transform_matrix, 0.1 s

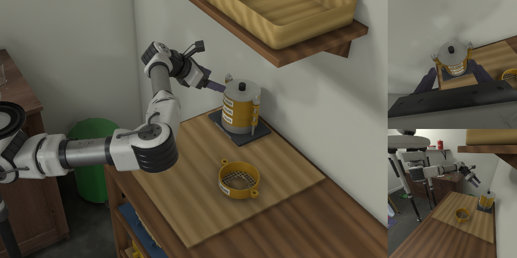R 782 325 224, 76 26 -60, 33 -94 0, 80. Camera 554 -934 1138, 10 75 -65, 99 -13 0
matrix: 0.566 0.327 0.757 0.782 0.198 -0.945 0.261 0.325 0.800 0.002 -0.599 0.224; gripper: 0.080

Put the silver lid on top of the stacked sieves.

matrix: 0.569 0.326 0.755 0.777 0.198 -0.945 0.259 0.323 0.798 0.002 -0.602 0.224
